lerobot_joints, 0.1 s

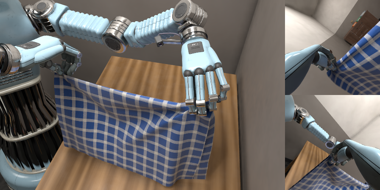R joints 146 40 -131 69 -151 -75 -103, 513 111 320, 0 23 -97, -44 87 21, 0, tips 18 85 124, 24 100 126, 8 94 128, -11 90 122, -28 93 106. L joints 88 51 5 42 67 -71 -53, 805 331 321, 42 1 -91, -74 59 -33, 0, tips 16 -78 127, 25 -92 127, 8 -94 128, -11 -90 123, -28 -93 106. Torso joints 234. Camera 1103 -14 752, -62 40 -67, 52 85 2
{"right_j1.pos": 145.5, "right_j2.pos": 39.8, "right_j3.pos": -131.2, "right_j4.pos": 69.0, "right_j5.pos": -150.5, "right_j6.pos": -74.7, "right_j7.pos": -102.6, "right_grip.pos": 0, "right_thumb_x.pos": 17.6, "right_thumb_y.pos": 84.8, "right_thumb_z.pos": 124.5, "right_index_x.pos": 24.1, "right_index_y.pos": 100.4, "right_index_z.pos": 126.1, "right_middle_x.pos": 7.8, "right_middle_y.pos": 94.3, "right_middle_z.pos": 127.5, "right_ring_x.pos": -11.1, "right_ring_y.pos": 90.2, "right_ring_z.pos": 122.4, "right_little_x.pos": -27.7, "right_little_y.pos": 92.9, "right_little_z.pos": 106.4, "left_j1.pos": 88.1, "left_j2.pos": 51.0, "left_j3.pos": 4.5, "left_j4.pos": 41.7, "left_j5.pos": 67.1, "left_j6.pos": -70.8, "left_j7.pos": -53.4, "left_grip.pos": 0, "left_thumb_x.pos": 15.7, "left_thumb_y.pos": -77.6, "left_thumb_z.pos": 126.8, "left_index_x.pos": 24.8, "left_index_y.pos": -92.1, "left_index_z.pos": 127.4, "left_middle_x.pos": 7.7, "left_middle_y.pos": -94.1, "left_middle_z.pos": 128.4, "left_ring_x.pos": -11.0, "left_ring_y.pos": -90.4, "left_ring_z.pos": 122.6, "left_little_x.pos": -27.5, "left_little_y.pos": -93.1, "left_little_z.pos": 106.0, "t1.pos": 233.6}

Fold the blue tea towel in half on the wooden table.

{"right_j1.pos": 145.5, "right_j2.pos": 40.5, "right_j3.pos": -131.1, "right_j4.pos": 68.0, "right_j5.pos": -150.6, "right_j6.pos": -75.7, "right_j7.pos": -102.1, "right_grip.pos": 0, "right_thumb_x.pos": 17.7, "right_thumb_y.pos": 101.5, "right_thumb_z.pos": 115.7, "right_index_x.pos": 23.0, "right_index_y.pos": 93.7, "right_index_z.pos": 124.5, "right_middle_x.pos": 6.2, "right_middle_y.pos": 84.2, "right_middle_z.pos": 124.9, "right_ring_x.pos": -11.1, "right_ring_y.pos": 90.1, "right_ring_z.pos": 122.5, "right_little_x.pos": -27.6, "right_little_y.pos": 92.8, "right_little_z.pos": 106.3, "left_j1.pos": 89.3, "left_j2.pos": 50.4, "left_j3.pos": 4.4, "left_j4.pos": 40.7, "left_j5.pos": 67.0, "left_j6.pos": -70.0, "left_j7.pos": -54.1, "left_grip.pos": 0, "left_thumb_x.pos": 17.2, "left_thumb_y.pos": -91.3, "left_thumb_z.pos": 122.4, "left_index_x.pos": 23.4, "left_index_y.pos": -86.1, "left_index_z.pos": 125.9, "left_middle_x.pos": 6.5, "left_middle_y.pos": -86.0, "left_middle_z.pos": 125.7, "left_ring_x.pos": -11.0, "left_ring_y.pos": -90.9, "left_ring_z.pos": 122.6, "left_little_x.pos": -27.4, "left_little_y.pos": -92.9, "left_little_z.pos": 105.9, "t1.pos": 233.6}
